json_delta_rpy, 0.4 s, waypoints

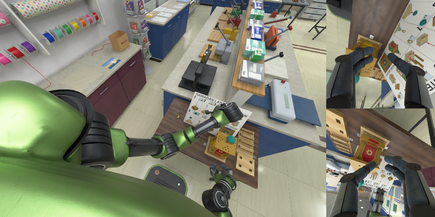R 300 -231 204, 63 6 -77, -42 86 -28, 17, tips 0 -18 146, 12 16 147, -12 17 147. L 536 -129 266, -3 -3 -100, 96 27 -4, 30, tips 0 24 145, 12 -23 146, -12 -24 146. Base. Camera 96 28 934, 50 24 -83, 43 -90 0

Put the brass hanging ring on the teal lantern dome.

{"right": {"position": {"x": 0.1, "y": -0.2, "z": 0.0}, "rotation": {"roll": 0.0, "pitch": -0.1, "yaw": 0.0}, "thumb": {"thumb_x": 0.0, "thumb_y": -0.1, "thumb_z": 0.0}, "index": {"index_x": 0.0, "index_y": -0.2, "index_z": 0.3}, "middle": {"middle_x": 0.0, "middle_y": 0.1, "middle_z": 0.0}}, "left": {"position": {"x": 52.6, "y": 134.0, "z": -90.0}, "rotation": {"roll": 0.2, "pitch": 1.8, "yaw": 16.4}, "grip": 0.27, "thumb": {"thumb_x": 0.0, "thumb_y": 2.5, "thumb_z": 0.4}, "index": {"index_x": 0.0, "index_y": -1.0, "index_z": 0.2}, "middle": {"middle_x": 0.0, "middle_y": -1.1, "middle_z": 0.3}}}
